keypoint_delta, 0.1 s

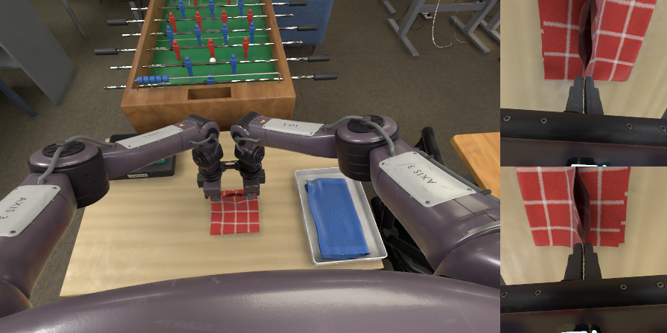R 2 742 342, 1 98 -18, -9 18 98, 2. L -114 741 334, 1 98 -17, 8 -17 -98, 2. Base. Camera 815, 0 85 52, 100 0 0

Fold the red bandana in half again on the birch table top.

R499528516500500504500498495 L499526516501501506501499497 B500500500
